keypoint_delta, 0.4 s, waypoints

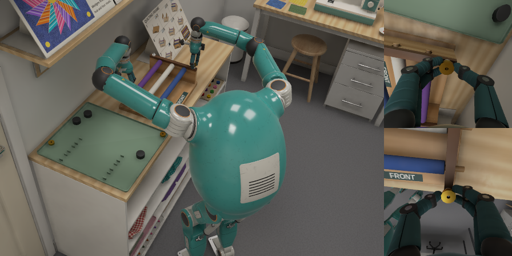R 113 1259 1757, 0 100 0, 24 0 97, 19, tips 0 -19 145, 12 16 146, -12 17 147. L -222 1260 1549, 0 100 0, -97 0 22, 18, tips 0 17 145, 12 -18 146, -12 -18 146. Base. Camera 1403, 6 70 71, 100 -8 0

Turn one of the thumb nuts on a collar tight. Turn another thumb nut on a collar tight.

R499499499487500530509500474t500512496i500493497m500487495 L501500501528500511474500488t500488495i500509497m500509497 B500500500
